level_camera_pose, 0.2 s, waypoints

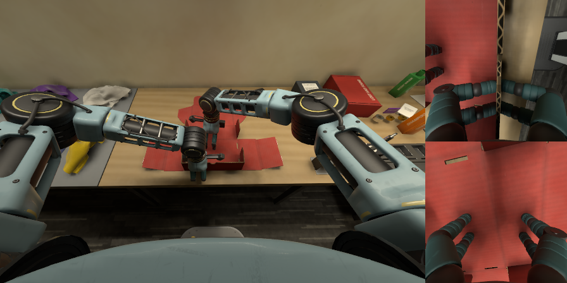R -4 570 402, 0 100 0, 16 0 99, 81, tips 19 -48 131, 19 49 131, -19 49 131, -19 -48 131. L -52 568 253, 0 100 9, 1 9 -100, 0, tips 19 9 105, 19 -4 102, -19 -4 102, -19 9 104. Base. Head -1 56. Camera 586, 0 83 56, 100 0 0
R499642351500600500516500599081t500500500i500500500m500500500r500500500 L487642313500600509501509400000t500500500i500500500m500500500r500500500 B500500500 E500500

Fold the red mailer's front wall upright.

R499645350500600500516500599080t500500501i500500501m500499501r500498500 L487645314500600509501509400000t500495498i500505498m500505498r500492498
